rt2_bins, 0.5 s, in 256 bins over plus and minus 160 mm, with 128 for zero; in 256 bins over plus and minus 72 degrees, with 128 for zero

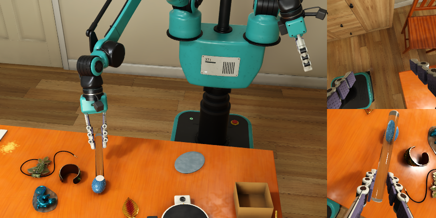R 773 -395 828, 32 11 -94, 29 -96 -1, 24. L 569 250 1076, 0 42 -91, 100 0 0, 116. Camera 1697 -52 1659, -80 -11 -59, -14 99 0

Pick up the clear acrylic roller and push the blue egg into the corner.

0 131 121 128 127 128 122 255 128 128 128 128 128 128 0
